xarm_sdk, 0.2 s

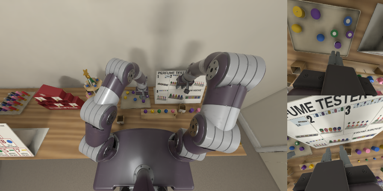R 454 -271 225, 26 0 -97, 0 -100 0, 30. L 440 9 97, -1 0 -100, 0 -100 0, 3. Base. Head 0 57. Camera 13 -3 787, 54 0 -84, 0 -100 0
right.set_servo_cartesian([453.8, -270.6, 224.5, -179.9, -15.0, -0.1])
right.set_gripper_position(269)
left.set_servo_cartesian([440.0, 9.2, 96.9, 180.0, 0.4, 0.2])
left.set_gripper_position(31)
base.move(0.0, 0.0, 0.0)
head.move(-0.1, 57.0)

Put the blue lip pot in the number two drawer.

right.set_servo_cartesian([454.2, -270.6, 224.2, -180.0, -15.0, -0.1])
left.set_servo_cartesian([440.3, 9.5, 96.6, 179.9, 0.4, 0.2])
left.set_gripper_position(61)
base.move(10.6, -23.1, 0.0)
